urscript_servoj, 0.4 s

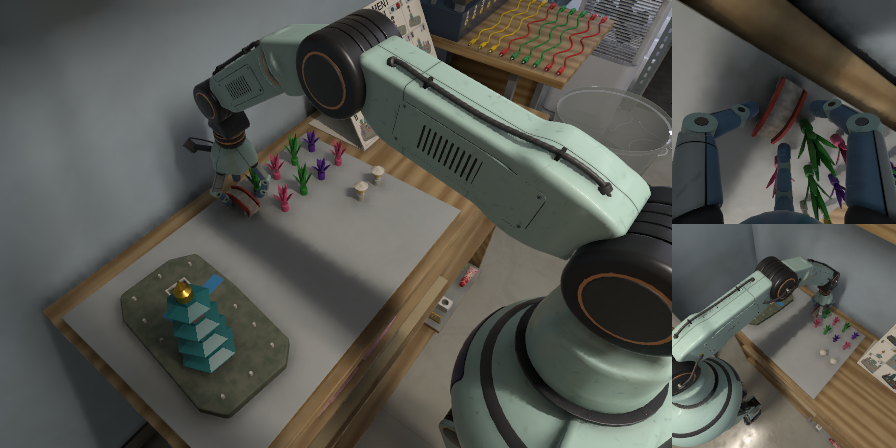R joints 5 70 52 -2 49 87, 682 -68 810, 8 -4 -100, -2 -100 4, 65, tips 0 -41 146, 35 20 147, -35 20 147. Torso joints 322. Base. Camera 73 374 1516, 40 -52 -75, -79 -61 0
servoj([0.0852, 1.2265, 0.9119, -0.0379, 0.8575, 1.5268])
rq_move(138)
set_thumb([0.000, -0.041, 0.146])
set_index([0.035, 0.020, 0.147])
set_middle([-0.035, 0.020, 0.147])
set_torso([0.322])
set_base([0.000, 0.000, 0.0000])

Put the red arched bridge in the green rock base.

servoj([0.0852, 1.2401, 0.9079, -0.0382, 0.8452, 1.5273])
